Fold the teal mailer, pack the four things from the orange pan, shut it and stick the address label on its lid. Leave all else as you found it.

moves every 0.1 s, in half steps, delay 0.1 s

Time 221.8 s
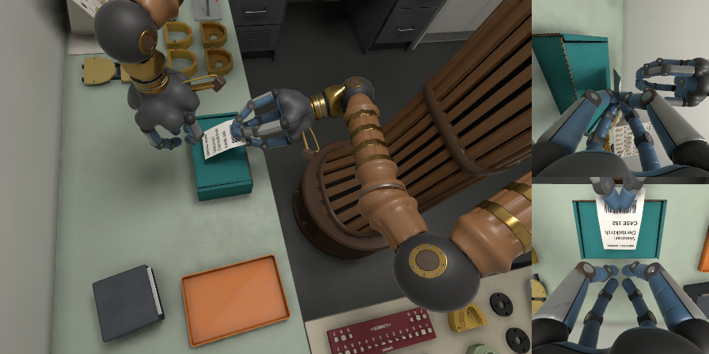C565 R467652340514599503447510416018t500481679i519500679m500519679r481499678e514563424 L499657348408534479492434426001t500510678i511500678m501489678r490500678e572604263

L492506499
R504500502 L480514498
R512506503 L478520497
R523516507 L482520498
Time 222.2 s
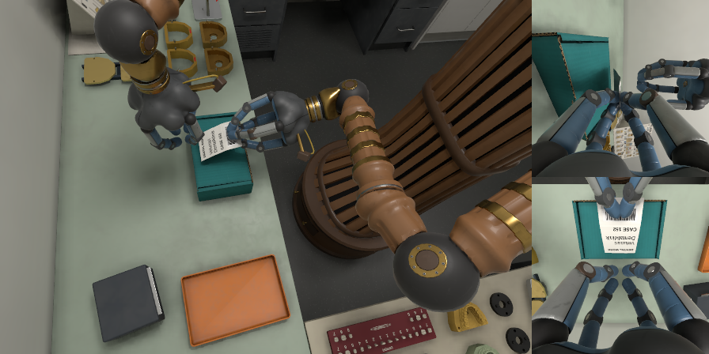C565 R467653340514599503447510416018t500481679i519500679m500519679r481499678e514563425 L495660347408534479492434426001t500510678i511500678m501489678r490500678e572605264

R535526510 L490522499
R543534513e500516520 L498522502
R539538513e500518514 L504518502
R531538510e503520510 L506516503
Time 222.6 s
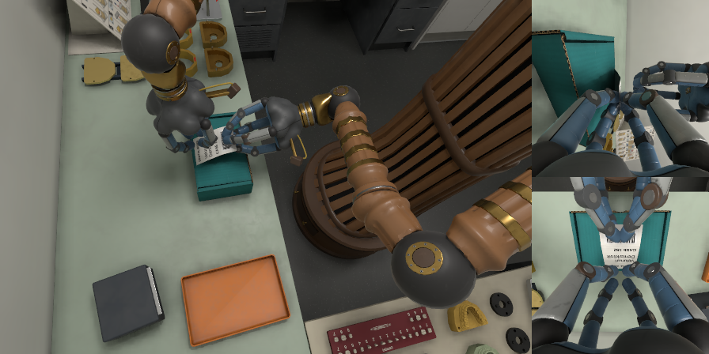C565 R475661343513599503447510416018t500481679i519500679m500519679r481499678e514566430 L494665347408534479492434426001t500510678i511500678m501489678r490500678e572606265

R519542506 L506514503
R508542503 L504512502
R504534500 L504506500
R502524500
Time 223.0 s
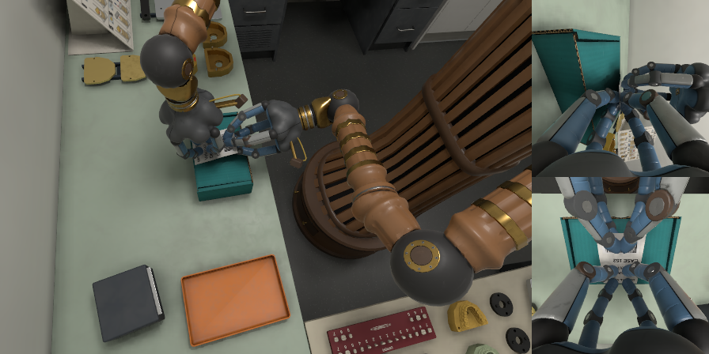C565 R477670343514599503447510416018t500481679i519500679m500519679r481499678e515571430 L495668347408534479492434426001t500510678i511500678m501489678r490500678e573608265

R504518502
R504514502 L502498502
R502508502
Rr499501501
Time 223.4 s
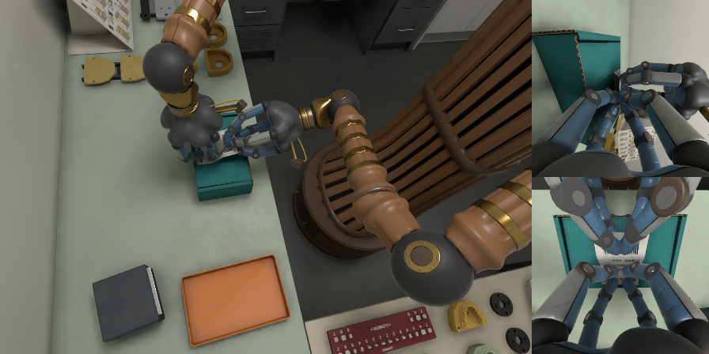C565 R477672343513599503447510416016t500481679i519500679m501517678r482499678e515573430 L495668347408534479492434426001t500510678i511499678m501489678r490500678e573608265

hold
Rm499503502r498502502
Lt500490494i484500490m500516490r516500490
Rm498504502r497503502 Lt500496498i494500497m500506497r506500497
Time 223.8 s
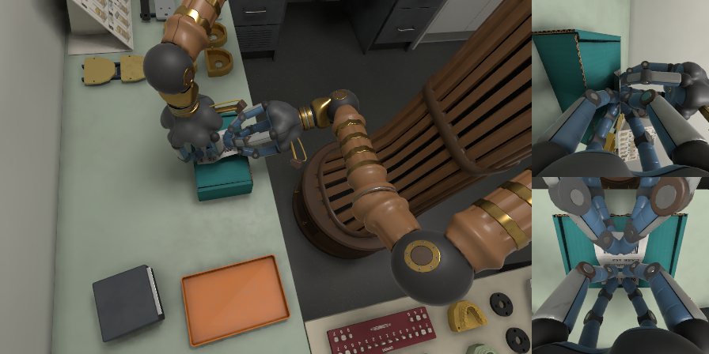C565 R477672343513599503447510416016t500481679i519500679m501517678r483499678e515573430 L495668347408534479492434426001t500510678i511499678m501489678r490500678e573608265

Rr496503502 Lt500501500i501500500m500499500r499500500
Rm498505502 Lt500501500m500499500r499500500
Rm498505503r496503503 Lt500502499i501500499m500498499r499500499
Rr495503503 Lt500502499i501500499m500498499r499500499
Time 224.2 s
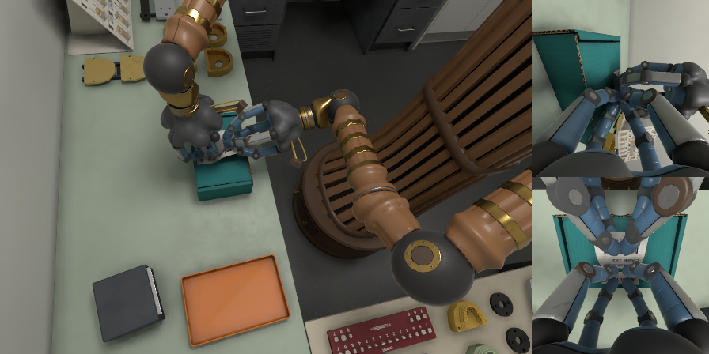C565 R477672343513599503447510416017t500481679i519500679m501517678r483499678e515573430 L495668347408534479492434426005t500512678i514499679m501488678r487499679e573608265

Lt500505500i504500500m499494500r495500500
Rm497506503r495504503 Lt500505501m499493501r495500500
Rr494504503 Lt500504501i503501501m498492502
Li503501501m497492503r497500501
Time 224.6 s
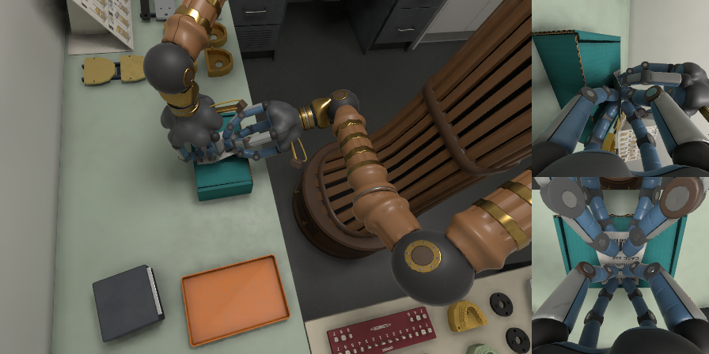C565 R477672343513599503447510416017t500481679i519500679m500517678r483499678e515573430 L495668347408534479492434426014t500518678i518499679m502484677r483499678e573608265

Lm497492503
Rm497507503r494504503 Lt500501500i502501500m496492503
Rr493504503
Li499500500m497496502
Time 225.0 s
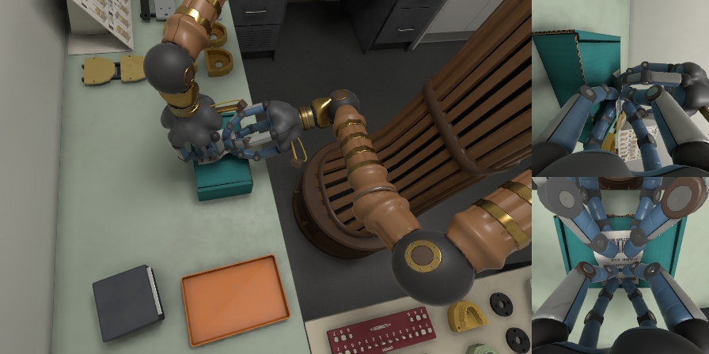C565 R477672343513599503447510416017t500481679i519500679m500518678r483500678e515573430 L495668347408534479492434426020t500519678i520500679m500479679r481499679e573608265

Li499500500
Rm498507503 Lm498498501
Rm498508504r493503503 L504498502m498499501
L512496503m501502500e496496502
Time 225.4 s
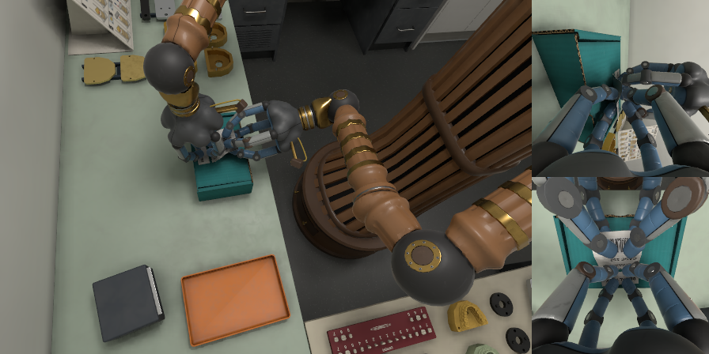C565 R477672343513599503447510416017t500481679i519500679m500518678r482500678e515573430 L495668347408534480492434426022t500519678i519500679m498477680r481499679e573608265

Rr492503504 L524492505m502504499
L536488506
Rm498509504 L543488509
L547492512
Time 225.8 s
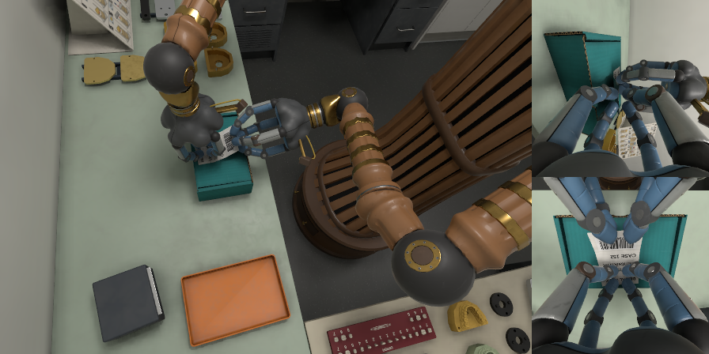C565 R478672343513599503447510416017t500481679i519500679m499518678r482500678e515573430 L503666349408534480491434426019t500519678i519500679m500481679r481499679e573608265

R502506502 L549494512
R506494503497498510500m499509504r492503504 L539496509
R511482505496498520500e494476537 L526498505
R533482510496500518500r495501502e493476539 L513498506
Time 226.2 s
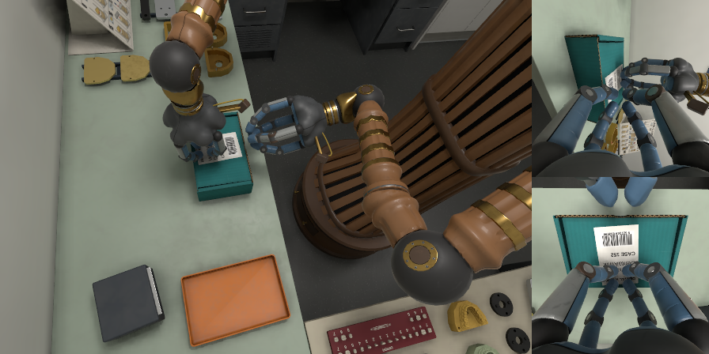C565 R478670343506600502447505415025t500481679i519500679m498525682r476503682e514570435 L510665350408534480492434426019t500519678i519500679m500481679r481499679e574611266

R551488512497500512500m501496498r503498498e496484536 L508498503
R545502511497500506500m501493497r506497497e499498524 L507496489
R528512505 L509494473
R514518504 L512492449
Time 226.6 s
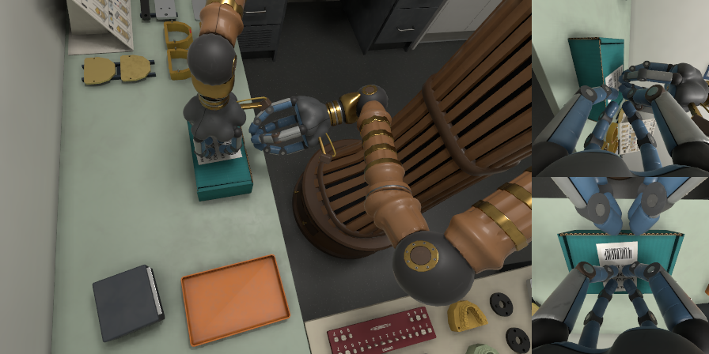C565 R486671345500600500447500415020t500481679i519500679m499520680r479501680e514568441 L512664348408534479492434426019t500519678i519500679m500481679r481499679e576609263

R504520500m501498499r502499499 L516490429
R502512500 L518486418
L520484414e533446429
R506492503 L520484420
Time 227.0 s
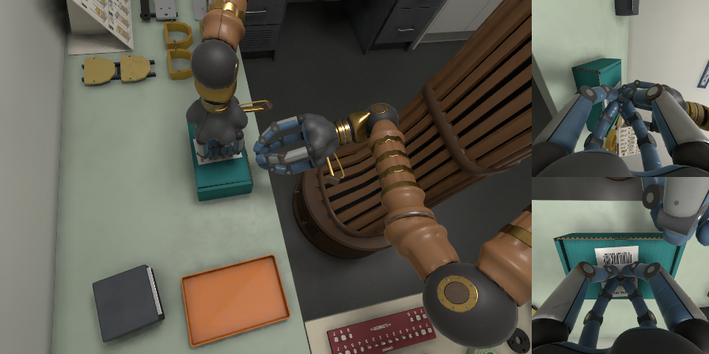C565 R487673345500600500447500415017t500481679i519500679m500518678r482500678e514569441 L515662331408534480492434426019t500519678i519500679m500481679r481499679e582600248

R510478503500500498500m500501501r499501501 L516488433
R527476507500500500500 L512492453
R549486514500500502500e498488516 L509494473
R545502513500500504500r501500500e500494516 L505496489
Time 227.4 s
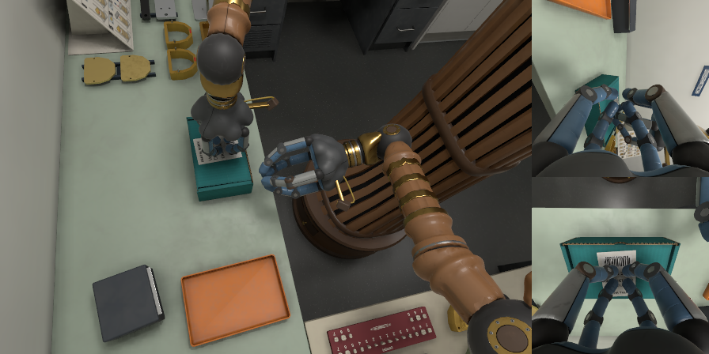C565 R494669347499600500447499415018t500481679i519500679m500519679r481500679e513567444 L518660319408534480492434426019t500519678i519500679m500481679r481499679e588592239

R527514509e502508504
R512520503e502512498
R504522500
R502514502
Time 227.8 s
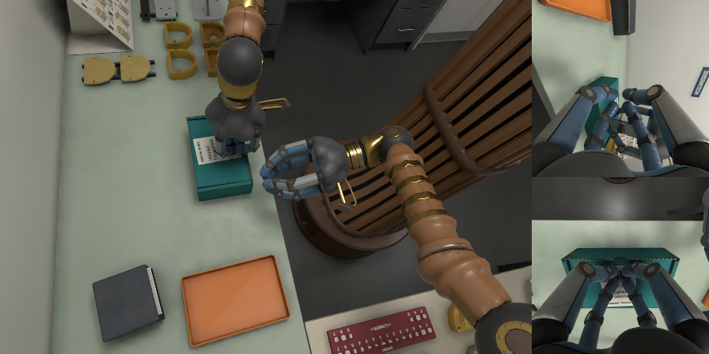C565 R496673347498600499447499415017t500481679i519500679m500518679r482500679e514568445 L518660319408534480492434426019t500519678i519500679m500481679r481499679e589592239

Rr499500500 L502498502
hold
hold
R503492504t500495500i506501500m500507500r493500500 L499494490t500505501i505500500m500495500r495501500
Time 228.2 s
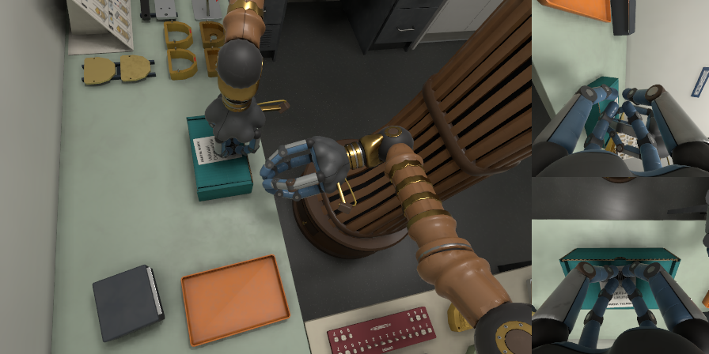C565 R496673347498600499447498415017t500481679i519500679m500518679r482500678e514568445 L518660319408534479492434426019t500519678i519500679m500481679r481499679e589592239

R503474504t500487500i513501500m500514500r485501500 L497490473t500511501i511500500m500490500r489501500
R502450502t500484500i516500500m500518500r483500500 L495484455t500515500i516500500m500485500r484500500
R502438502t500484500i517500500m500517500r483500500e496466503 L493478437t500517500i518500500m500483500r482500500
R502436514500500502500t500486500i515500500m500515500r485500500e496460514 L493474425t500515500i516500500m500483500r483500500
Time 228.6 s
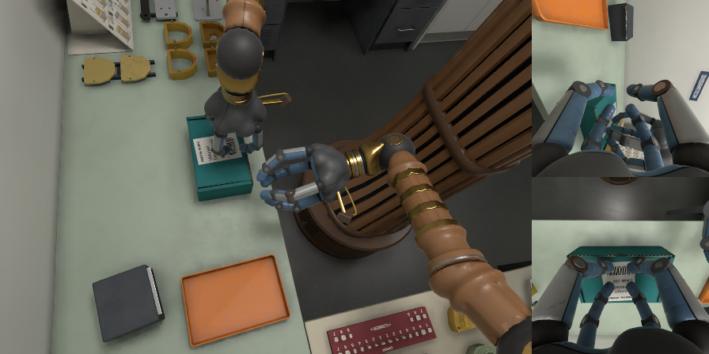C565 R496664348498600499447499415052t500464679i534500678m500535678r465500678e513563447 L516657309408534479492434426049t500535679i534500679m500467679r466500679e593584232

R504442533r490500500 L491474420i511500500
R503454559500500502500r495500501 L490476428e564458455
R502466583498500504500 L493480443e565478463
R503474595497500506500 L496484463e539482478
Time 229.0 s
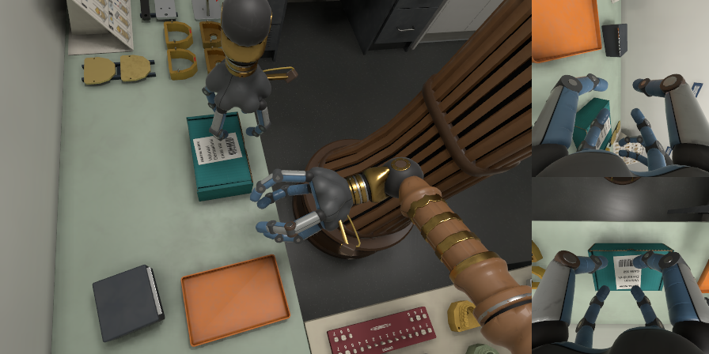C565 R496654359496600499447496415070t500455679i544500678m500545678r455500679e514556460 L514652293408534479492434426069t500544679i545500679m500455679r455500679e606574223

R503476597499500506500 L498488480
R505478597500500504500e522476585 L499496492
R505478597500500504500e530474588
R505478597500500504500e534474587
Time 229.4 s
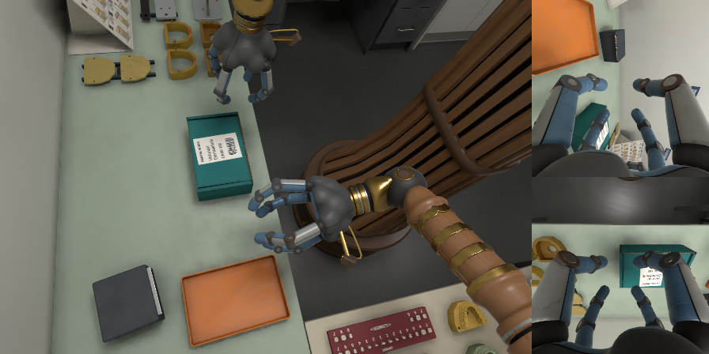C565 R496649380491600497447493415070t500455679i544500678m500545678r455500679e520550481 L514651290408534480492434426070t500544679i545500679m500455679r455500679e609572221

R505478593500500504500
R504478585500500504500
R503484573500500504500
R502488551
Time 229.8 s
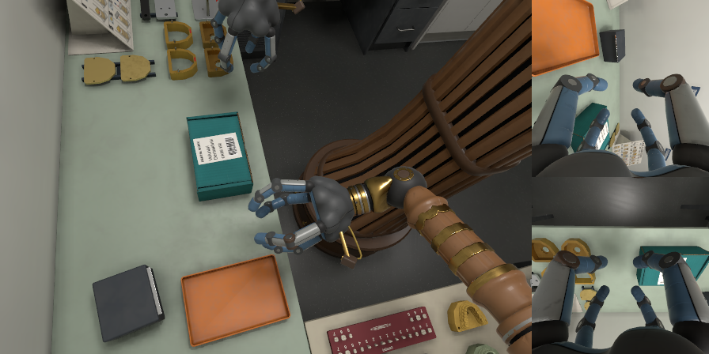C565 R497644399487599496448490415070t500455679i544500678m500545678r455500679e529545499 L514651290408534480492434426070t500544679i545500679m500455679r455500679e609572221

R502492530 L502498500
R500496514502502500500
Re497494494
hold
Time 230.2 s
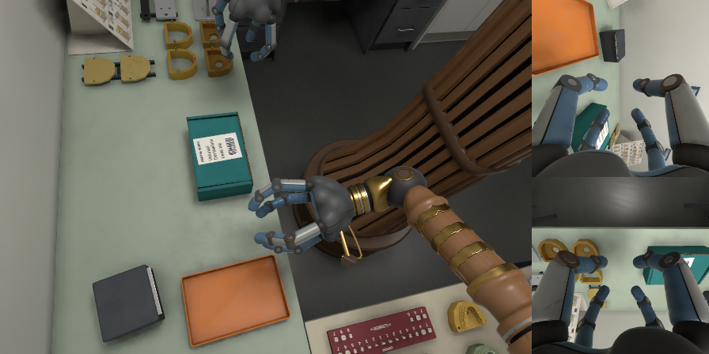C565 R497644403487599497447490416070t500455679i544500678m500545678r455500679e531544503 L514651290408534480492434426070t500544679i545500679m500455679r455500679e609572221

hold
R504498500
hold
R504500500
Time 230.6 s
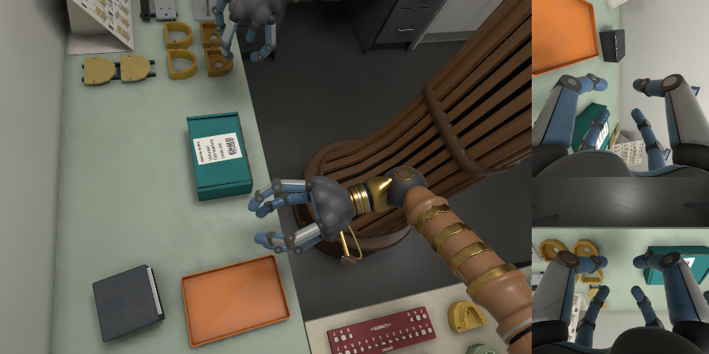C565 R497644403487599497447490416070t500455679i544500678m500545678r455500679e531544502 L514651290408534479492434426070t500544679i545500679m500455679r455500679e609572221

R504500498
hold
hold
hold
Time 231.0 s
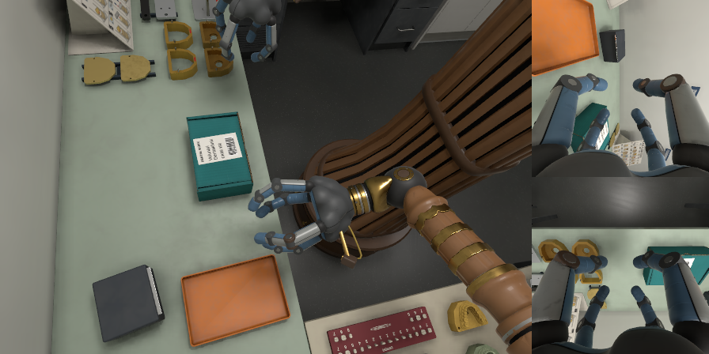C565 R497644403487599497447490416070t500455679i544500678m500545678r455500679e531544502 L514651290408534479492434426070t500544679i545500679m500455679r455500679e609572221

hold
hold
hold
hold
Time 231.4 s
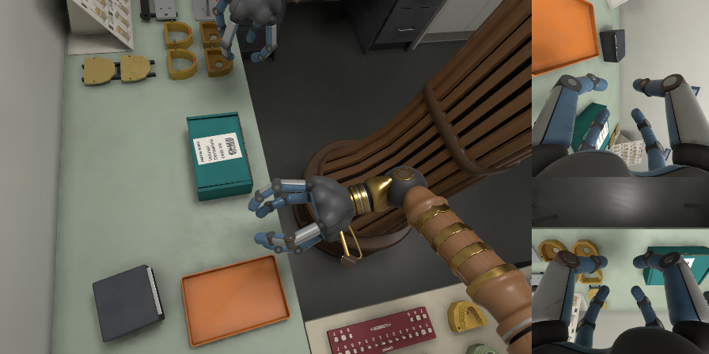C565 R497644403487599497447490416070t500455679i544500678m500545678r455500679e531544502 L514651290408534479492434426070t500544679i545500679m500455679r455500679e609572221

hold
hold
hold
hold
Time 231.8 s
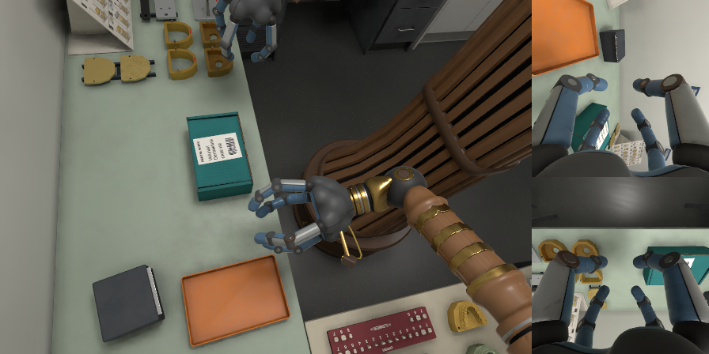C565 R497644403487599497447490416070t500455679i544500678m500545678r455500679e531544502 L514651290408534479492434426070t500544679i545500679m500455679r455500679e609572221

done
